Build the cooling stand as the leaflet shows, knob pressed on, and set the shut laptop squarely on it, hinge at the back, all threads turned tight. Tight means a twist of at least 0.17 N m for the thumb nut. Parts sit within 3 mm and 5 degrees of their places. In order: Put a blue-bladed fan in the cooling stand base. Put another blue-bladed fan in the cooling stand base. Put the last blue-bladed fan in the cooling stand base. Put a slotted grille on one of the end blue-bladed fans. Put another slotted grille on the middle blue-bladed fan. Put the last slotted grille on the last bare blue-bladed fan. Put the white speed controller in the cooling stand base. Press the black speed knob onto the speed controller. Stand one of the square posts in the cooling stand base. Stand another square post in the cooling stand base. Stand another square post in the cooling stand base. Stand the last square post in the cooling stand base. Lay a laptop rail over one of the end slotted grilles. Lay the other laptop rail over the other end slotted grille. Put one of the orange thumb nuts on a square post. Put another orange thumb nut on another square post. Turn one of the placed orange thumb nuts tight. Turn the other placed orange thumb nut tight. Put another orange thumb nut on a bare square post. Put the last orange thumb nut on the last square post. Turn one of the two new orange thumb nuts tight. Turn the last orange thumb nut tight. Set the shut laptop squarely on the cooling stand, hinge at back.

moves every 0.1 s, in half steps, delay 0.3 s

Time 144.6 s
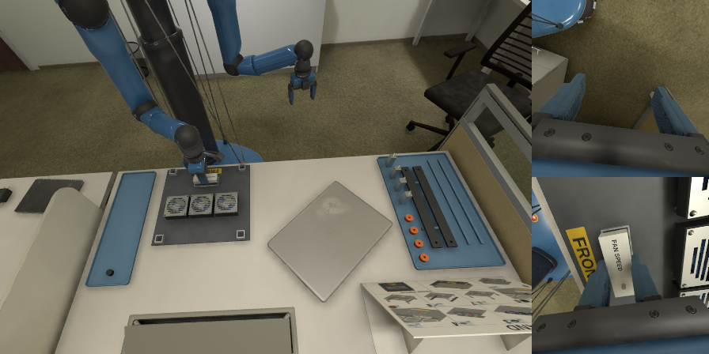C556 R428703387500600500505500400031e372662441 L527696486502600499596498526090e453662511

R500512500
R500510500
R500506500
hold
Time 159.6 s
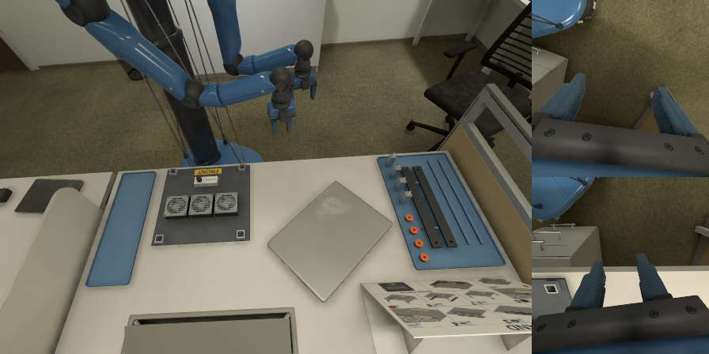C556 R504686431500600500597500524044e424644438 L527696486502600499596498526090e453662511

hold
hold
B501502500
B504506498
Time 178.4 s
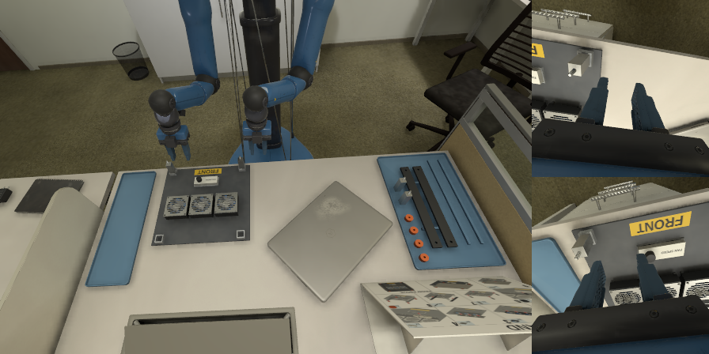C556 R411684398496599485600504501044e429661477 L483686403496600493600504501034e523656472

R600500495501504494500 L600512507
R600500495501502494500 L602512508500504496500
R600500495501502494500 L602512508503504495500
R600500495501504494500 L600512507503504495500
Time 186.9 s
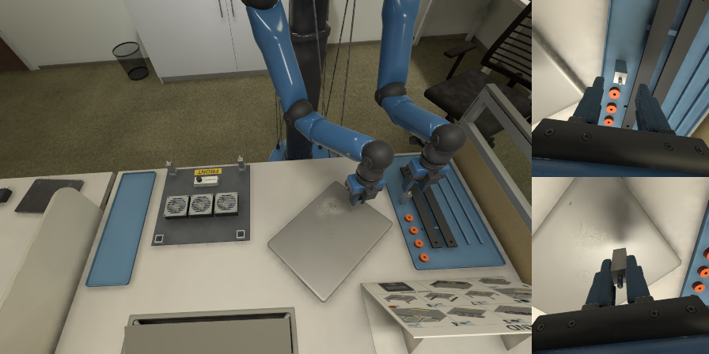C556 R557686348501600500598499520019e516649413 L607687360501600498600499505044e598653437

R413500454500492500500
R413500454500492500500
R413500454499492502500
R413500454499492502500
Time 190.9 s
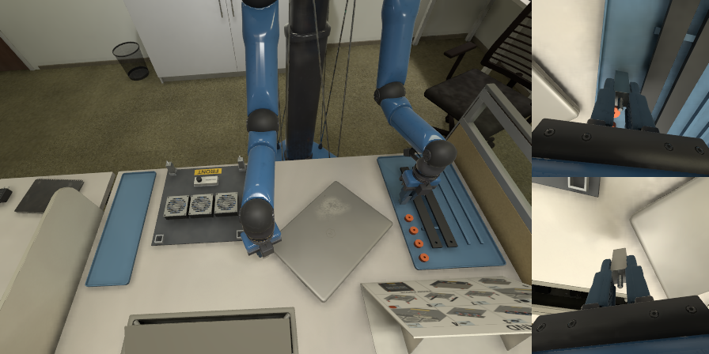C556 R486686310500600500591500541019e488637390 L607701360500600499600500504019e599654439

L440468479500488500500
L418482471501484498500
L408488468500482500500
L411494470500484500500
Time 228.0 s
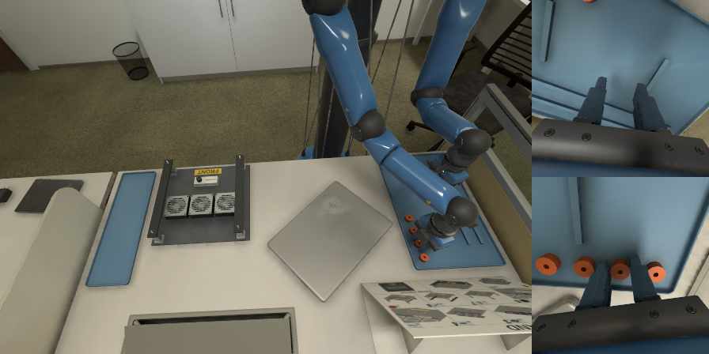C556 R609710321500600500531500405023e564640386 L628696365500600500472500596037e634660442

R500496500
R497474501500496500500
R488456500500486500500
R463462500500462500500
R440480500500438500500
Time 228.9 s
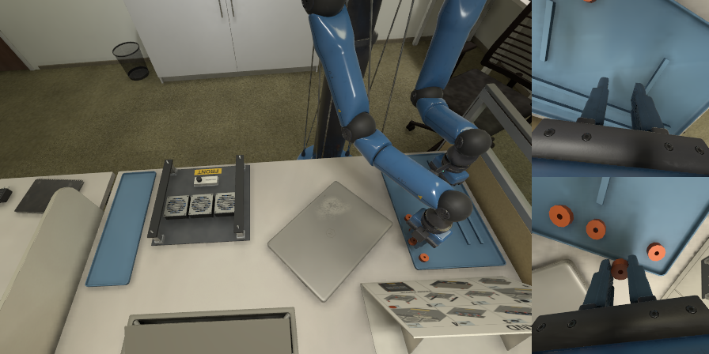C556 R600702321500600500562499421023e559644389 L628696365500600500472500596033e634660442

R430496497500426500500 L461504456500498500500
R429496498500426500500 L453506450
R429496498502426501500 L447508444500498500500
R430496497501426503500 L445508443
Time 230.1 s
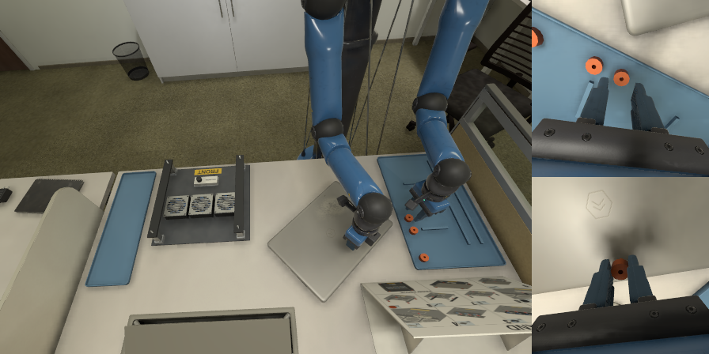C556 R553699319501600500568500573023e538653397 L608700344500600500470500595033e626653421

R430494497499424502500
R432494498499426502500
R431496499500426500500
R429494498500426500500
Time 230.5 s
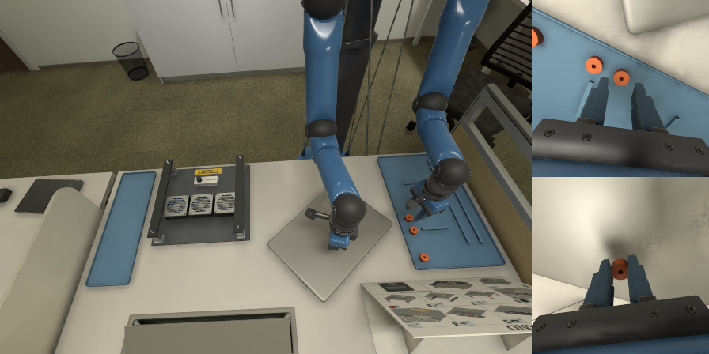C556 R538698319501600500517500599023e533654397 L608700344500600500470500595033e626653421

R429494498499426502500
R432496498499426502500
R434496499500426500500
R438496499500434500500
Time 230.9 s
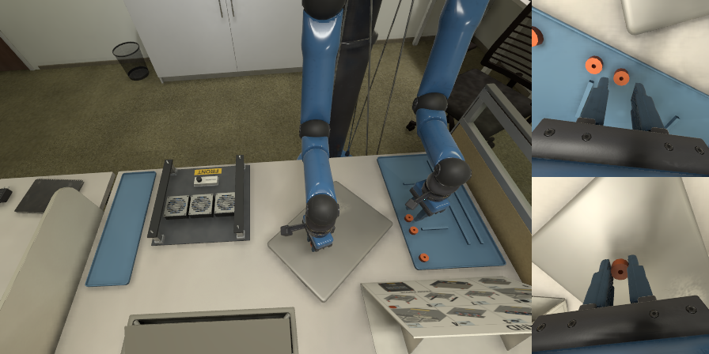C556 R522697318501600500461500592023e528653397 L609700344500600500470500595033e626653421

R463496500499460502500
R488498500
R500498500502498501500
hold
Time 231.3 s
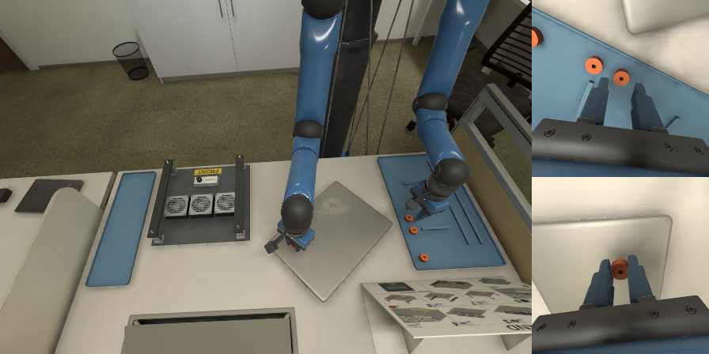C556 R508696318501600500421501562023e523652395 L608700344500600500470500595033e626653421

R502500501500500500500
L499502502
L497518501
L497536501
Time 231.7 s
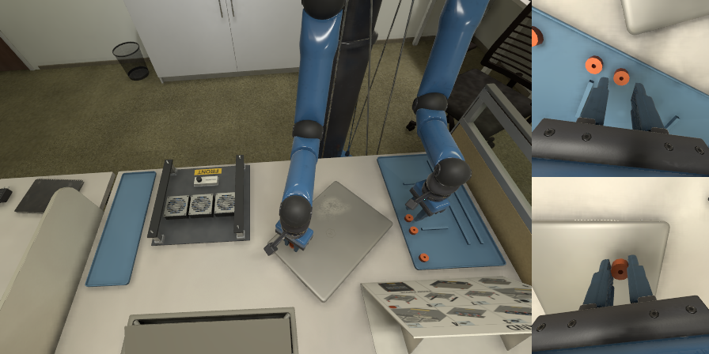C556 R508696318500600501420500559023e522652395 L609700344500600500470500595033e626653421

L499540502
L499534502500500500500
L500524500
L500516500
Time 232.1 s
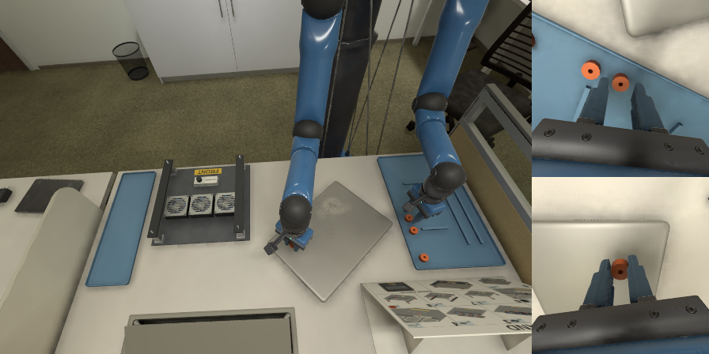C556 R508696318500600500420500559023e522652395 L608705344500600500470500595033e626653421

L500506500500500500500
hold
hold
hold
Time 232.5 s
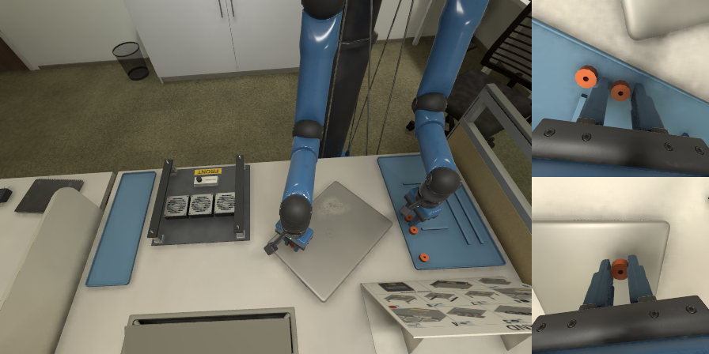C556 R508696318500600500420500559023e522652395 L608710344500600500470500595033e626653422

L500500500500500500467
hold
hold
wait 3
R500496500 L499496502
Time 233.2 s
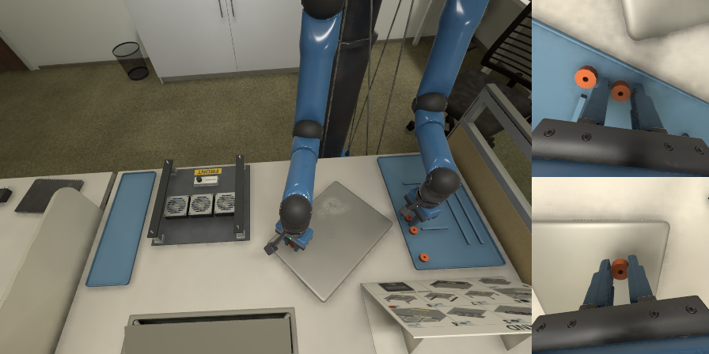C556 R508696318500600500420500559023e522652395 L608710344500600500470500595025e626653422

R500478500500496500500 L499478502
R500460500498492499500 L494462503500498500500
R500452500496492500500 L474460508500494500500
R498452499495492501500 L452466516500488500500
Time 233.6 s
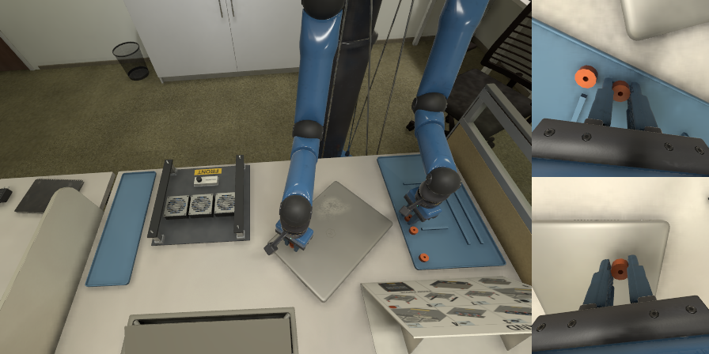C556 R508695318500600500419500559023e522652395 L608709344500600500470500595023e626653422

R498470499496494502500 L435474520500484500500
R500490500 L429480523500482500500
L434486522500484500500
L448488518502488501500
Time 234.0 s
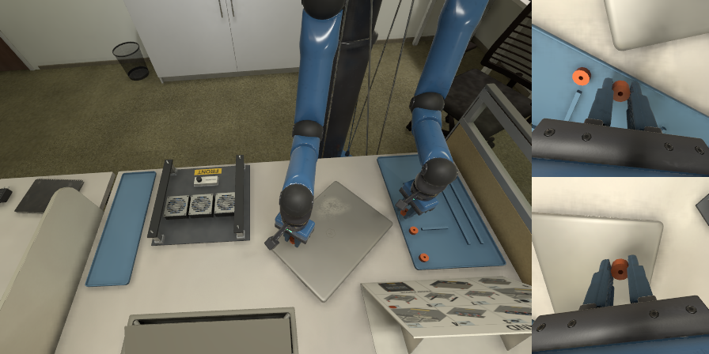C556 R508685318500600497416501554023e522652394 L600701346500600500463500593023e624653422

L471492511
hold
L500500500500498500500
hold
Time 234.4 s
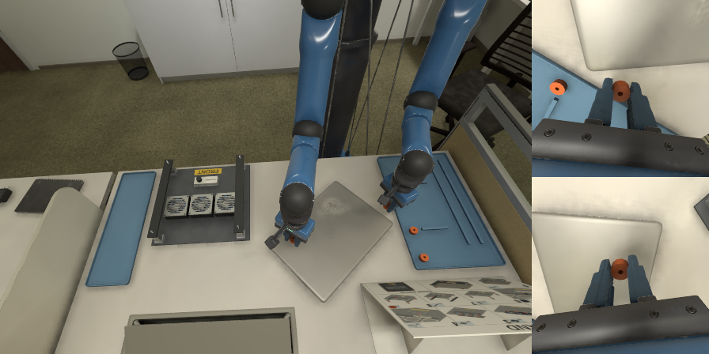C556 R508685318499600497416501553023e522652394 L587698351500600500454500589023e619653423

hold
B500499499
B498496493
B495489481
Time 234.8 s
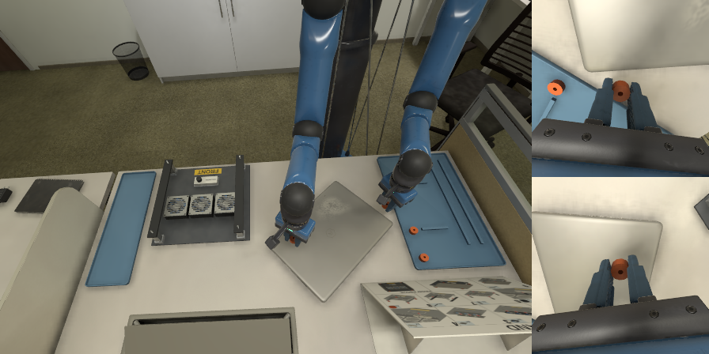C556 R508685318499600497416501554023e522652394 L587698351500600500453500588023e619653423

B492482467
B489476454
B486471444
B484466436
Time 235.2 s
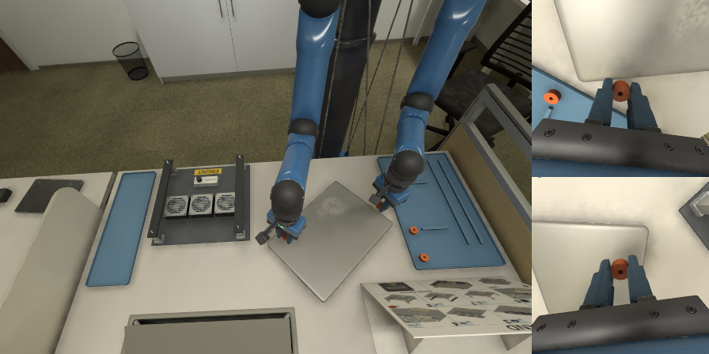C556 R499685321498600497418500557023e518652396 L580698351500600500456499590023e615653422

R499498502498500499500 B482464431
B481463429
B482464429
B483466432
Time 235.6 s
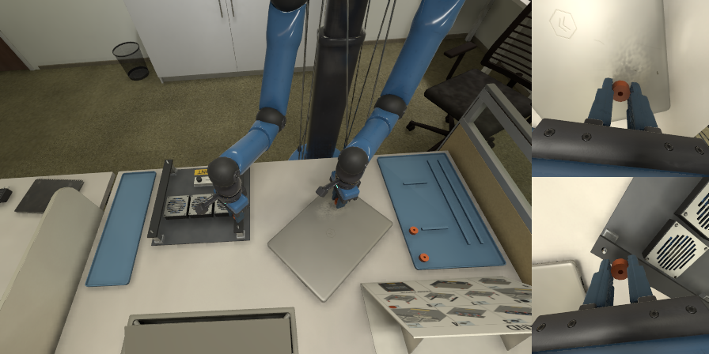C556 R458685342499600497430501571023e493652410 L543698356500600500474500596023e593653420

B484469439
B487473448
B491479459
L504500498501500503500 B494485471
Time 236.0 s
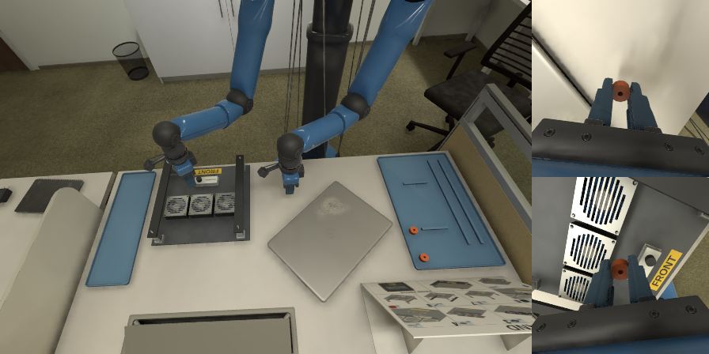C556 R417685375498600497446502584023e466652435 L503698372501600500495500600023e566653423

B497492485
L504500498
hold
hold
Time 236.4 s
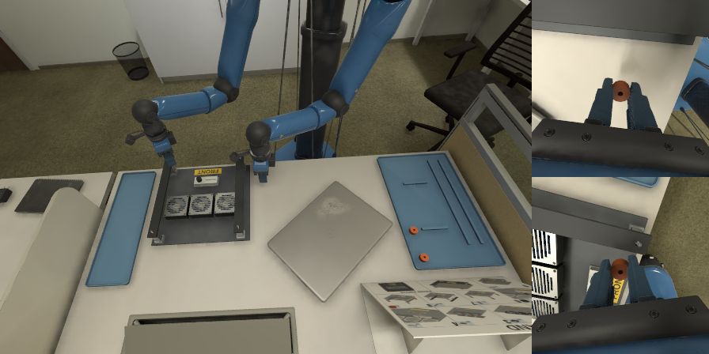C556 R398685396498600497456502590023e452652453 L483698383500600500506500600023e549653427

hold
hold
R491494511499498502500 L487486515500498500500
R487488523495496504500 L475472532500494500500
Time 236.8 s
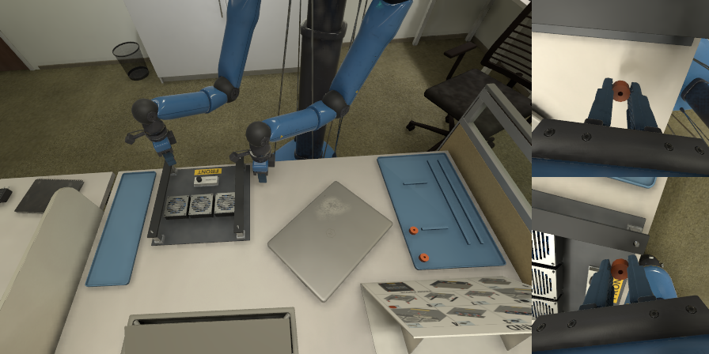C556 R399685396498600497456501590023e451652454 L484698383499600501506500600023e549653427

R484486528494496506500 L464462542500492500500
R485490526497496505500 L460458546500490500500
R490504517503498499500 L456456553500490500500
R498518508507500492500 L452456555500490500500
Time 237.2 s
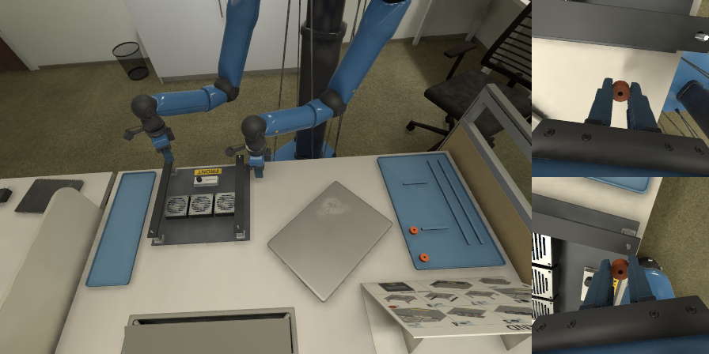C556 R397684399496600495454503589023e451652455 L480694387500600500503500600023e547652428

R502518501506500494500 L455464550499490502500
R500510500 L462476542498492503500
L481498526500494500500
L497516510502498497500
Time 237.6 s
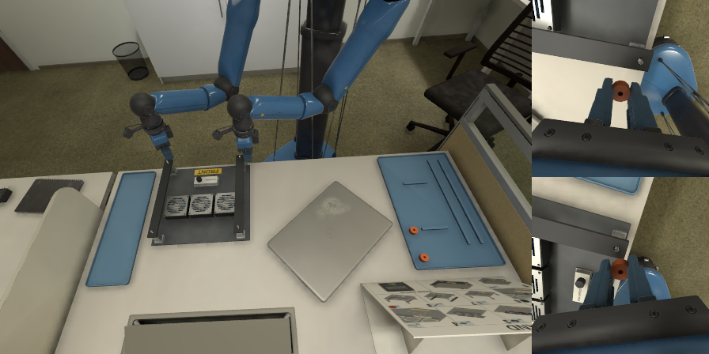C556 R395685402498600497453501588023e451653457 L470684399499600499495500600023e540650431

L500516500
L501510498
hold
hold
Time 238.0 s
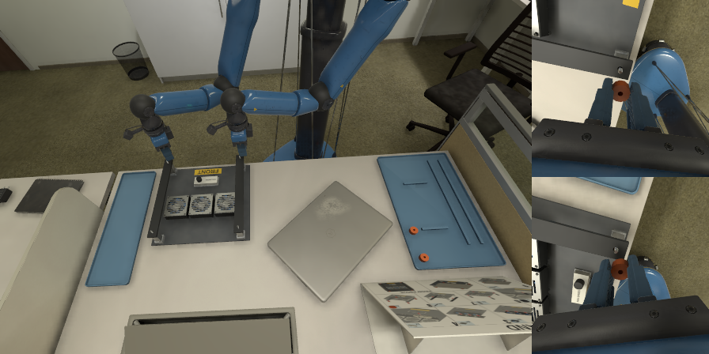C556 R395686402498600497453501588023e451653457 L466685404500600500492500600023e537648432

hold
R487502490504500498500 L483502497
R476506482505500496500 L471506495
R481508485 L478508494502500501500
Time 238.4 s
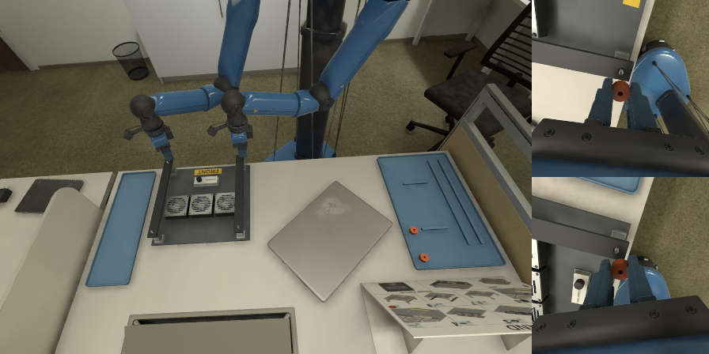C556 R395686402498600498453501588023e451653457 L466686403500600500492500600023e537648432

R493510496501500498500 L492510498
R500510500 L502512501500500500500
R502510501 L503512502
R502510501 L502512501
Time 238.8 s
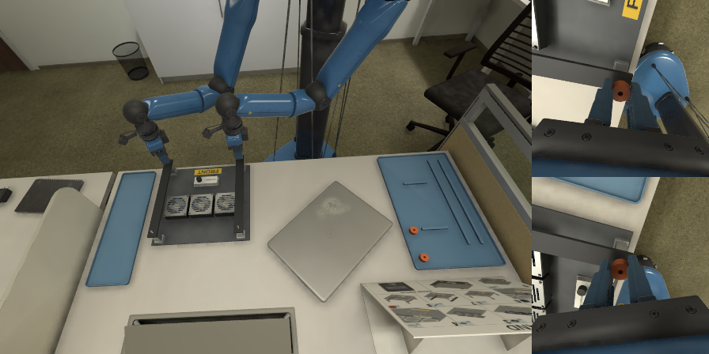C556 R391688399500600500453500588023e447650453 L461687402500600500492500600023e534646431

R502510501 L500510500
R500508500 L500506500
hold
hold
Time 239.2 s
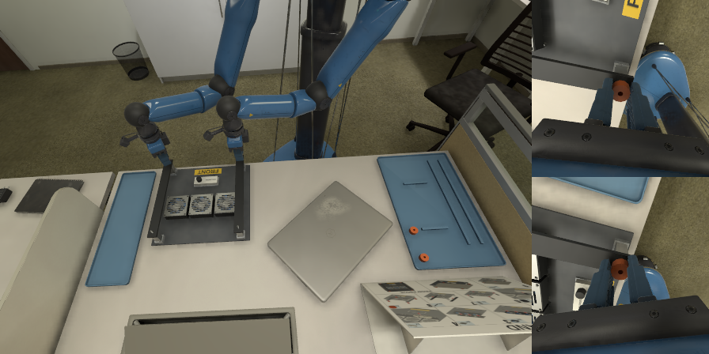C556 R392690400500600500453500588023e447650453 L462690403500600500492500600023e534646431

R500502500500546500500 L500502500500546500500
R500502500500592500500 L500502500500592500500
R500502500500606500500 L500502500500606500500
R500502500500608500500 L500502500500608500500
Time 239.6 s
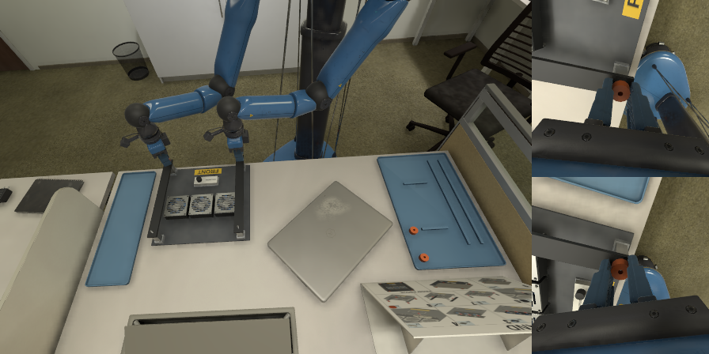C556 R392690400500600500458500591023e447650454 L462690402500600500497500600023e535647431

R500502500500608500500 L500502500500608500500
R500502500500608500500 L500502500500608500500
R501502498500608500500 L500502500500608500500
R501502498500608500500 L500502500500608500500
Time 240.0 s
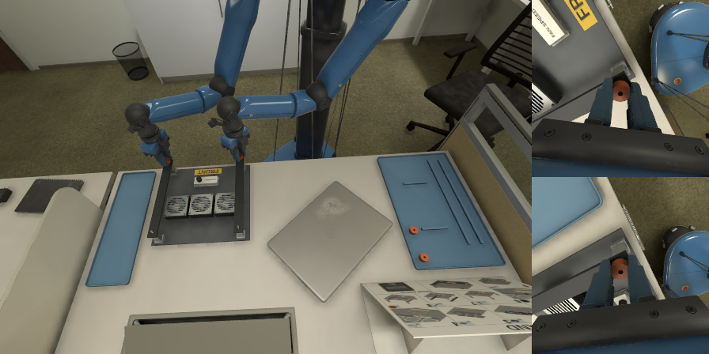C556 R392690400500600500537500593023e448650454 L462691403500600500570500571023e535647432

R501502498500608500500 L500502500500608500500
R498502499500610500500 L500502500500608500500
R498502499500608500500 L498502499500608500500
R499502497500608500500 L498502499500608500500
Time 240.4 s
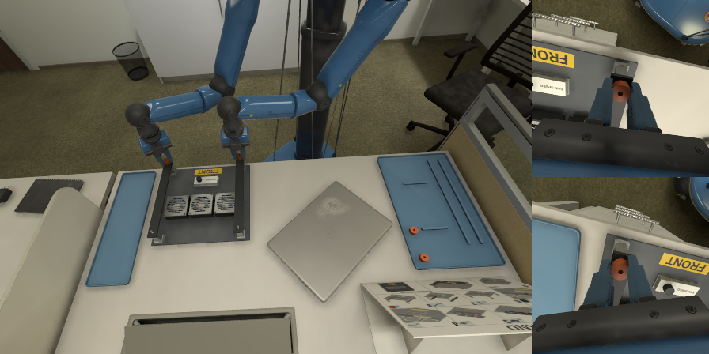C556 R392690400500600500593500536023e448650454 L462691403500600500600500496023e535647432

R499502497499608502500 L500500500498608499500
R498502499499608502500 L500500500498608499500
R498502499499610502500 L498500499500608500500
R498502499500608500500 L498500499500608500500
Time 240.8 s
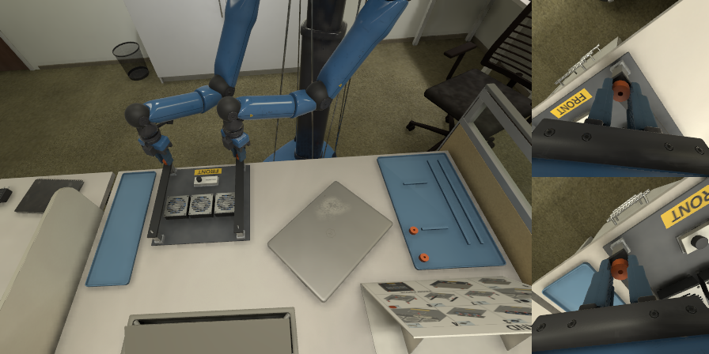C556 R392690400500600501589500455023e447650453 L462691402500600500565500424023e535647431

R498502499500608500500 L500500500500608500500
R498502499499608502500 L500500500500606500500
R500502500499608502500 L498500499500606500500
R500502500499608502500 L498500499500608500500
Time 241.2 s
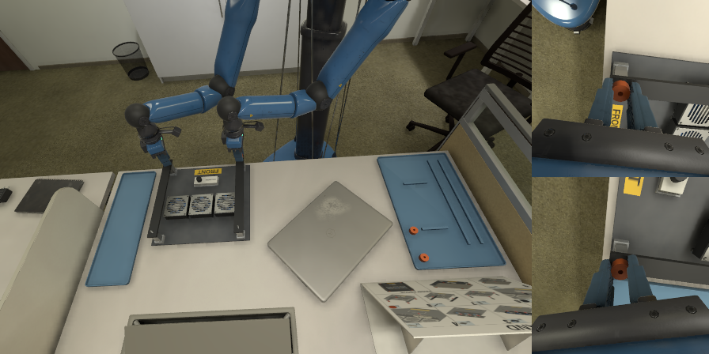C556 R392691400500600501527501404023e447650453 L462691403500600500487500401023e535647432

R498502499499608502500 L500500500499608502500
R498502499500608500500 L500500500499606502500
R498502499500608500500 L498500499500606500500
R498502499499608502500 L498500499500608500500
